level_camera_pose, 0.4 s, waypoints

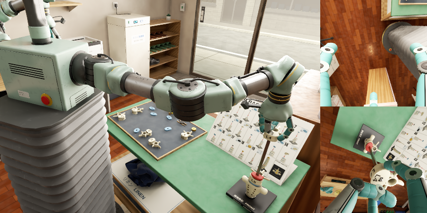R 384 446 613, 14 98 12, 75 -19 64, 46, tips 0 28 102, 30 14 149, -29 14 148. L -578 324 1207, 0 100 0, 94 0 -34, 142, tips 0 82 147, 71 -41 147, -71 -41 147. Base. Camera 778, 2 49 87, 100 -3 0
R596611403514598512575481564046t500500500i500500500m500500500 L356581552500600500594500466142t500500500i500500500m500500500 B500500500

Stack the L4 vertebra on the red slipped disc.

R596619403540585534565447555031t500500499i489499498m511499498
